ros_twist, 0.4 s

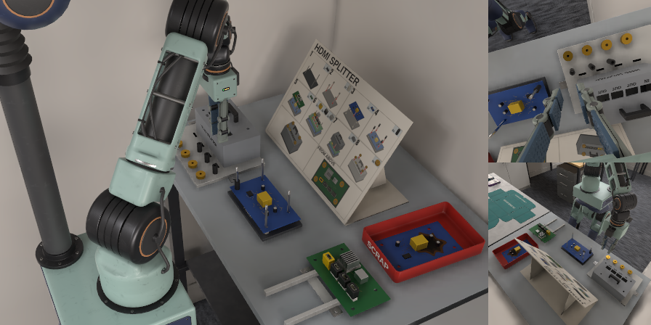R 379 402 1003, 0 0 -100, 0 100 0, 27. Base. Camera -137 -770 1970, 34 69 -64, 89 -45 0

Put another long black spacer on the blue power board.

twist: {linear: {x: -0.018, y: 0.205, z: -0.049}, angular: {x: 0.00, y: 0.02, z: -0.02}}
gripper: {position: 0.027}
cmd_vel: {linear: {x: 0.000, y: 0.000}, angular: {z: 0.000}}
